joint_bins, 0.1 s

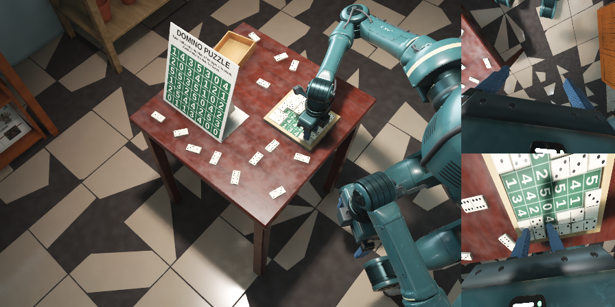R joints 54 68 -65 127 -105 90 108, 348 -270 755, 0 1 -100, -79 -62 -1, 34. L joints 90 35 -65 110 -81 113 -103, 395 131 960, 0 0 -100, 0 100 0, 110. Torso joints 262. Base. Camera 690 407 1879, -6 -50 -86, -98 18 -4

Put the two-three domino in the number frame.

129 128 129 129 130 130 128 78 128 128 128 128 128 128 128 255 128 128 128 128
